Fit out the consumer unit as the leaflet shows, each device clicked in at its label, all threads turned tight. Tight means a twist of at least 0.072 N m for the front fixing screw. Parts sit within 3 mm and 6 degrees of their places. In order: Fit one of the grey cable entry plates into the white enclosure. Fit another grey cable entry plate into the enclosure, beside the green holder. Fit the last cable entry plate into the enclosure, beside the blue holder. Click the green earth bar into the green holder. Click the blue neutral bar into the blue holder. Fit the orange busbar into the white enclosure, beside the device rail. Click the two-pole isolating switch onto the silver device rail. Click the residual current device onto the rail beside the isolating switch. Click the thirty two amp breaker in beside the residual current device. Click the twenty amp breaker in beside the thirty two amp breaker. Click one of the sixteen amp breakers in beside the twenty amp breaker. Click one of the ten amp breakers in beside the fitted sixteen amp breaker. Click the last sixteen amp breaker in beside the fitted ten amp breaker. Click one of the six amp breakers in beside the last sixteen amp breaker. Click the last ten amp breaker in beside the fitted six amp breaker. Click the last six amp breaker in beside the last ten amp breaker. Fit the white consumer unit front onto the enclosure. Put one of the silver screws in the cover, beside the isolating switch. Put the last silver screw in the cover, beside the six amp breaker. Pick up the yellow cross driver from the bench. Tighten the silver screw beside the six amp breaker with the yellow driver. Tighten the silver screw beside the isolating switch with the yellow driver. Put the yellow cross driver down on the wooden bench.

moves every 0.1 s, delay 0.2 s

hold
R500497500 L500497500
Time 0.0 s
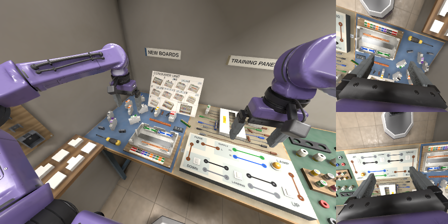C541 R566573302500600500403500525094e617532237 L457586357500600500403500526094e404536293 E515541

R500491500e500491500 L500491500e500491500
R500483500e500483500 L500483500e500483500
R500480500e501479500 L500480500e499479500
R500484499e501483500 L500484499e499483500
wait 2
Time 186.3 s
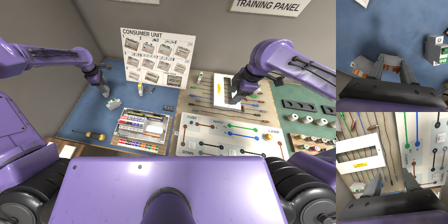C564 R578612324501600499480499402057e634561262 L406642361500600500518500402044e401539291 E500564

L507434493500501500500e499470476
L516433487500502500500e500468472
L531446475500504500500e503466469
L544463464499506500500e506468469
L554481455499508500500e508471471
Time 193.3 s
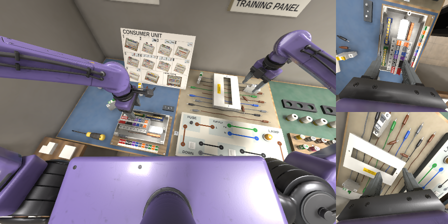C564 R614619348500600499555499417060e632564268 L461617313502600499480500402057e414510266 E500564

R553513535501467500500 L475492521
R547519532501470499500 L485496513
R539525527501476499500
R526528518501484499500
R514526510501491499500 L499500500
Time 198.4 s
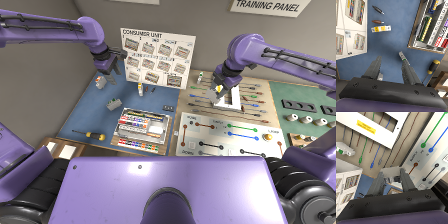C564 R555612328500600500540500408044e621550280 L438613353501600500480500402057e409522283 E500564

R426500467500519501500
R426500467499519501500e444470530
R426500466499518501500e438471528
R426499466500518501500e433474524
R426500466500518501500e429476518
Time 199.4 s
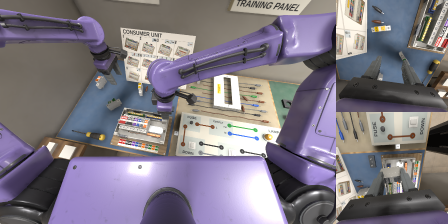C564 R496613302501600501489501401044e571529299 L438613353501600500480500402057e409522283 E500564

R477549494499504502500
R488544498e477521511
R493535499e485518509
R496521499
R498510499
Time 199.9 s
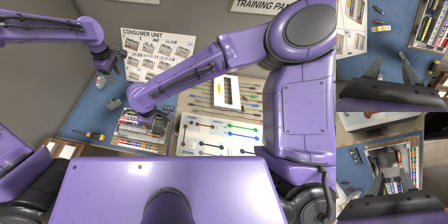C564 R483630298500600500481500402044e556535303 L438613353501600500480500402057e409522282 E500564

hold
hold
hold
hold
hold
R499501500
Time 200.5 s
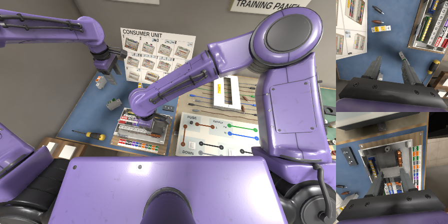C564 R483634298499600500481500402044e555537304 L438613353501600500480500402057e409522283 E500564

R498503500500500499500
R498505500
R498506500
R499506501500500499500
R499506500
R500506500
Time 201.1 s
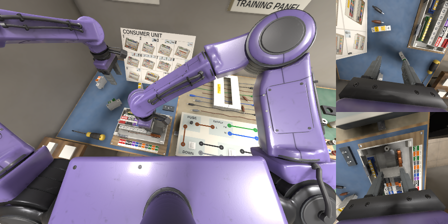C564 R482636298501600500481500402044e553538304 L438613353501600500480500402057e409522283 E500564

R500507500
R500507500
R501507500
R501509500
R501511500
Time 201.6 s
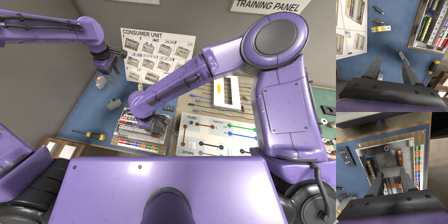C564 R482638298501600500481500402044e552539305 L438613353501600500480500402057e409522283 E500564

R501514500
R501516500
R500500501500500500500
hold
hold
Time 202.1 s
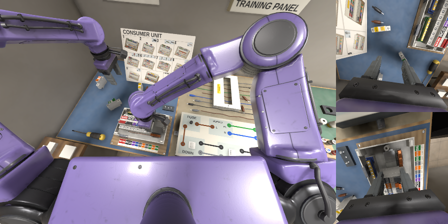C564 R481638299501600500481500402044e552539305 L438613353501600500480500402057e409522283 E500564

hold
hold
hold
R501499500
R501498500
hold
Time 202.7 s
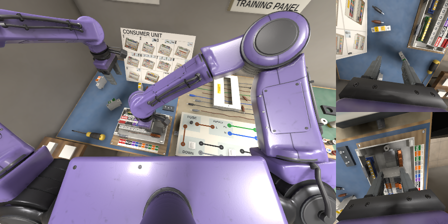C564 R482638298501600500481500402044e552538304 L438613353501600500480500402057e409522283 E500564

hold
hold
R501499500
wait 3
R501500500500500500513 L497503496500506500500
R501498500 L493506492500512500500
R501487499 L487511487500521500500
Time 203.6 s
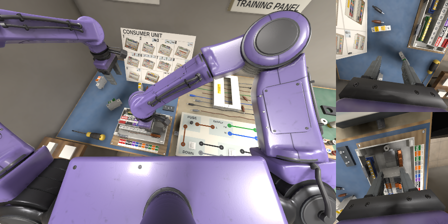C564 R482638298501600500481500402057e552538304 L437613352501600500478500403057e409522282 E500564

R501474499 L482514482500527500503
R506460502 L477517478500533500500e467515485
R517454505e531480491 L475519476500536500500e463519482
R538461510e549483492 L476522475500537500500e463522481
R558473515499500499500e565489492 L477524477500536500500e467523482
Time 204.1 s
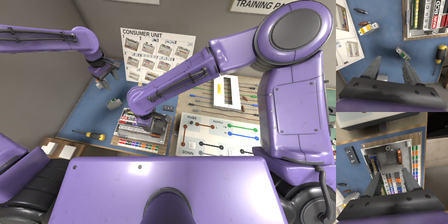C564 R484627299500600500481500402057e558532302 L430619346501600500444500417060e399526278 E500564

R574484520e576496489 L482528480500530500500e473522487
R580489522e580501484 L486531485500523500500e480521493
R581492521e581506478 L492530490500514500500e489516500
R581493521e579511471 L495525495500507501500e495511504
R581493520e577516465 L498515498e499506504
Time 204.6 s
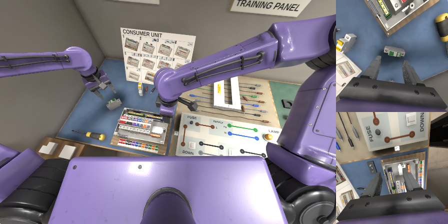C564 R511618306500600500481500402057e587530296 L422630338501600500416501446060e388535273 E500564

R581493521e573521460 Le500502503
R581492521e567525456 L501501500500500500500
R581493521500500499500e560530453
R581493521e553533451
R579493520e545536452
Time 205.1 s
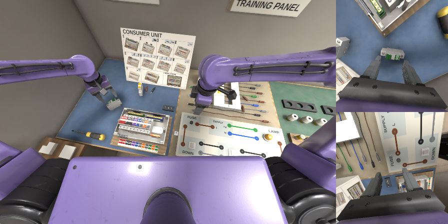C564 R547615316500600500481500402057e617539280 L422634338501600500415500448060e387537274 E500564

R574493519
R566494517
R552496513
R537497510
R521499506
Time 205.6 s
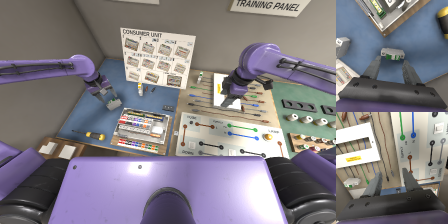C564 R572612322500600500481500402057e631553263 L422634338501600499415500448060e387537274 E500564

R510499503
hold
R501500500500500500500
hold
hold
hold
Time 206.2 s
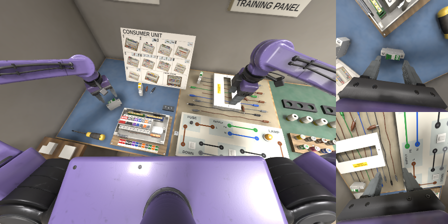C564 R578612323500600500481500402057e633555260 L422634338501600499415500448060e387537274 E500564

L499511500500499500500
L499521500501498500500
L498528500501497501500
L499526500
L500518500500499500500
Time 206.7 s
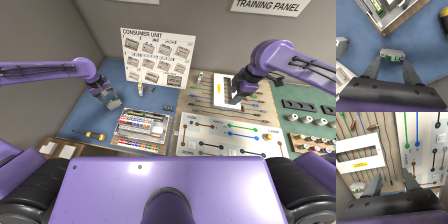C564 R578612324500600500481500402057e633555261 L422639338500600500416500446060e388538276 E500564

hold
hold
hold
L500499500500500500460
L500499500500500500460
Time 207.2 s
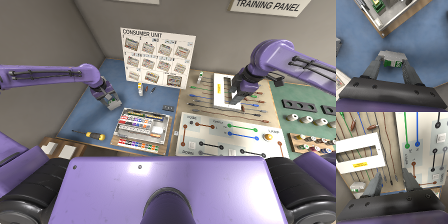C564 R578612324500600500481500402057e633555261 L422644338500600500416500446060e389539278 E500564

L500500500500500500460
L500500500500500500490
L500500500500500500490
L500500500500500500490
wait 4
L500488500e497498494
L500475500e496493488
L500455500e496486480
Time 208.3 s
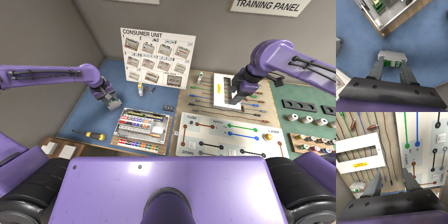C564 R578612323500600500481500402057e633555260 L422643338500600500416500446044e388539278 E500564

L501442499500501500500e497481476
L505433496500505500500e499479474
L512433492500512500500e500480475
L522447486500522501500e501486481
L532465480499531501500e501492488
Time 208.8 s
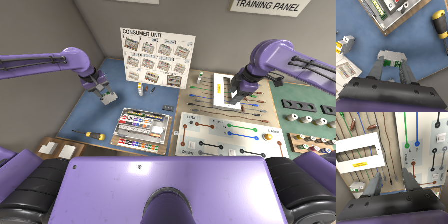C564 R578612324500600500481500402057e633555261 L423621337500600501414501449044e387533268 E500564

L539483476499538500500e500498496
L542493475499541500500e500501502
L543498475500542500500
L542500474500542500500
L542500474500541499500
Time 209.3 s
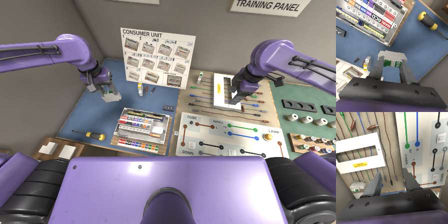C564 R578612324500600500481500402057e633555261 L438612328499600500400499498044e387531266 E500564

L542500474499541499500e506500512
L543499474500541500500e508500515
L543500474500542500500
L543500474500542500500
L542500474499542499500
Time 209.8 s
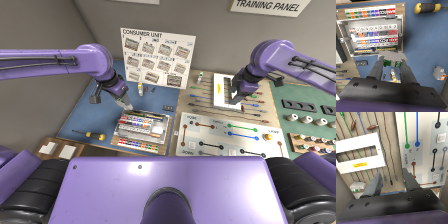C564 R578612324500600500481500402057e633555261 L455612317499600501416499554044e391530271 E500564

L542499474499542499500
L543499475500541499500e520498522
L543500474500541500500e523499525
L543501474500541500500
L541504475499541500500
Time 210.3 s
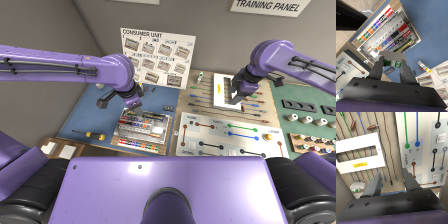C564 R578612323500600500481500402057e633555261 L473612307500600501461499592044e399528280 E500564

L539509476499539499500
L531522480499533499500
L521536485500526499500e523516529
L509546492500516499500e517522527
L501548497e511523523
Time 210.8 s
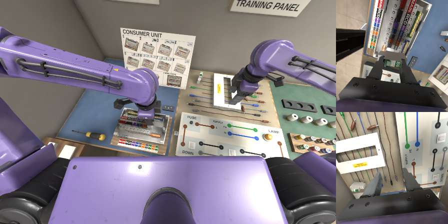C564 R578612324500600500481500402057e633555261 L487618298499600500512500599044e410530291 E500564

L497542500e507520517
L496532500
L497519500500500500500
hold
hold
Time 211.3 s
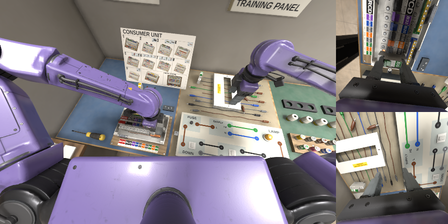C564 R578612323500600500481500402057e633555260 L487634297500600500519500598044e414537298 E500564

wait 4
L499500500
L497502501
L496504501
L496506501
L497506501
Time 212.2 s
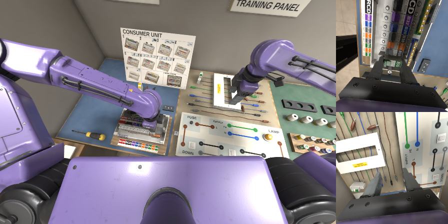C564 R578612324500600500481500402057e633555261 L486635297500600500520500598044e414538299 E500564

L499506500
L500506500
L500507500
L500507500
L500507500
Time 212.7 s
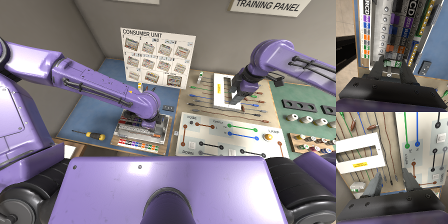C564 R578612323500600500481500402057e633555260 L486637297500600500519500598044e414539299 E500564

L500508500
L500511500500500500500
L500512500
L500514500
L500500501
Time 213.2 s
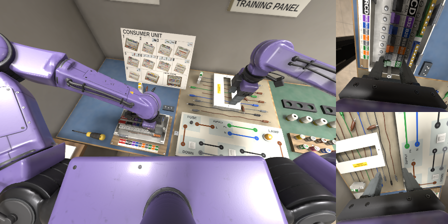C564 R578612324500600500481500402057e633555261 L486638298500600500519500598044e415539300 E500564

hold
hold
L500500500
hold
hold
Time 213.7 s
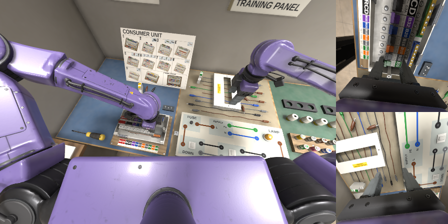C564 R578612323500600500481500402057e633555261 L486638297500600500519500598044e415538299 E500564

L500499500
L500498500
hold
hold
hold
L500500500
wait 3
L500500500500500500513
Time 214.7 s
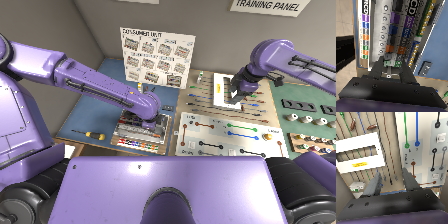C564 R578612324500600500481500402057e633555261 L486638297500600500519500598044e415538300 E500564

hold
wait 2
L500495499
L500484499
L498470502
L492458507e480484478
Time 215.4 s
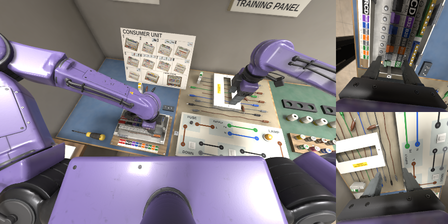C564 R578612323500600500481500402057e633555260 L486638297500600500519500598057e414538299 E500564

L481457516500499501500e470489474
L465469530500499503500e462500475
L450484543500499504500e458511476
L440496552500499504500e458518478
L437500555501499504500e462520479
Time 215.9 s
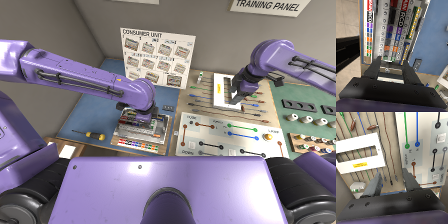C564 R578612324500600500481500402057e633555261 L479623303499600501519500598057e402535290 E500564

L436502555501499505500e469520482
L436502554501499505500
L436502554501499505500
L435502555501499505503
L435502555501499505500
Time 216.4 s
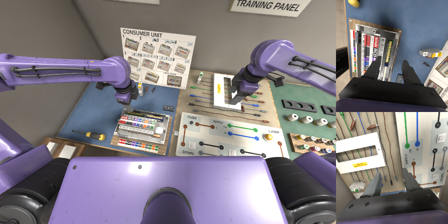C564 R578612324500600500481500402057e633555261 L454622325494600501517500598057e389543282 E500564

L435503555501499505500e494514501
L436502555501499505500e497514505
L436503555501499505500
L435502555501500505500
L436503555502500505500
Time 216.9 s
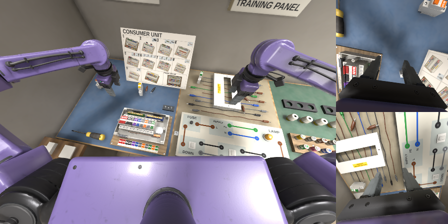C564 R578612324500600500481500402057e633555260 L428623348488599501516501599060e387548282 E500564

L436503555502499505500
L439506552502499505500
L445512547501499505500e518519526
L456518537
L471523524501500503500
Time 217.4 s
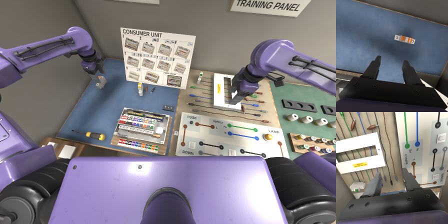C564 R578612324500600500481500402057e633555260 L403624370483598502515500599060e392552290 E500564

L484522513
L494515505
hold
hold
hold
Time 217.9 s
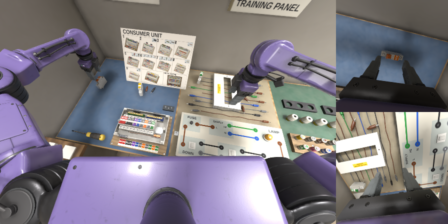C564 R578612323500600500481500402057e633555260 L393632378480598503515500599060e396558295 E500564

hold
L500507500500502500500
L500514500500504500500
L500522500500505500500
L500525500
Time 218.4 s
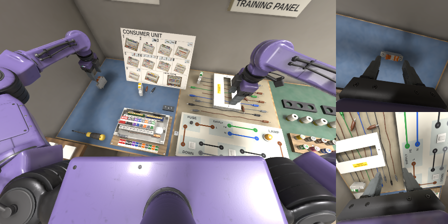C564 R578612324500600500481500402057e633555261 L393635378480598504517500598060e395559295 E500564

L500523500
L500519500
L500511500
hold
hold
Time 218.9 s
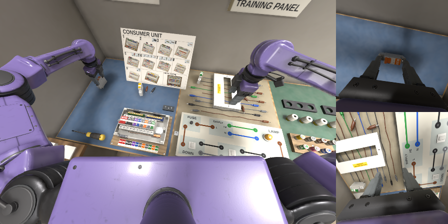C564 R578612323500600500481500402057e633555260 L393643378480598504520500598060e396562296 E500564

hold
L500500500500500500460
L500500500500500500460
L500500500500500500460
L500500500500500500490
L500500500500500500490
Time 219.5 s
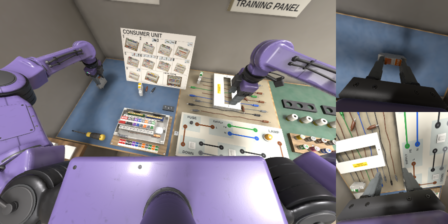C564 R578612324500600500481500402057e633555261 L393643378480598504520500598044e396562297 E500564

L500500500500500500490
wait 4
L500488500
L500475500
L500455500e495484492
L502441498e495479491
L509432493e494474487
L518432485e493470483
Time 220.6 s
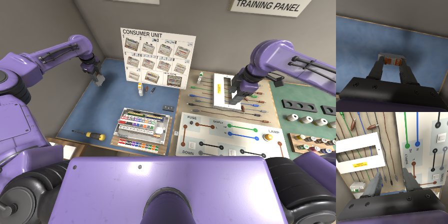C564 R578612323500600500481500402057e633555260 L393632378480598504520500598044e395558294 E500564

L534447472e490471479
L548466461e488475476
L558484453e489480478
L562494450e492483481
L563499448e495486486
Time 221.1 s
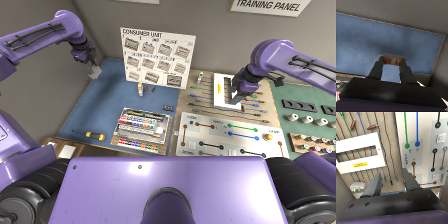C564 R578612324500600500481500402057e633555261 L410611365479598505520499598044e391547286 E500564

L563500448
L563500448
L564500448
L564501448
L564501448e518480505
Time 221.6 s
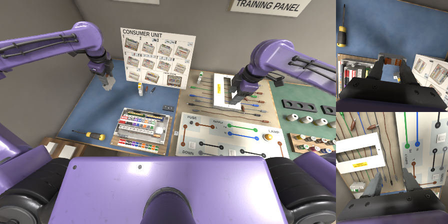C564 R578612324500600500481500402057e633555261 L433611346479598505520499598044e390540281 E500564

L563501448e522480508
L563500448e528479510
L563500448e534477512
L564500448e540476513
L564501448e545477514
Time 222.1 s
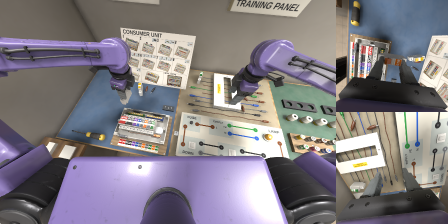C564 R578612323500600500481500402057e633555261 L458611326479598505520499598044e400531284 E500564

L564502448e550478513
L562504449e555480512
L559509450e557485512
L549522458e554494515
L536536467e548505518
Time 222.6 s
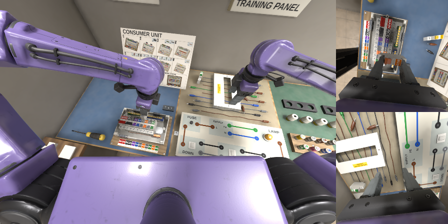C564 R578612323500600500481500402057e633555261 L483612305479598505520499598044e421522289 E500564

L519547480e536513520
L507550489e525518520
L499543496e516518517
L497533498
L497519499
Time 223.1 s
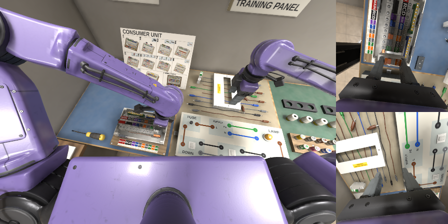C564 R578612323500600500481500402057e633555260 L492629296479598504520500598044e436526297 E500564

hold
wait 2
L500500500
hold
hold
L499501500
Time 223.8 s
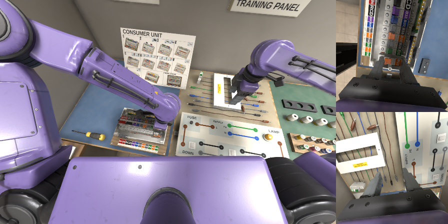C564 R578612323500600500481500402057e633555260 L492634296480598504520500598044e437528299 E500564

L498502500
L497504500
L497505500
L498506500
L499507500
L499507500
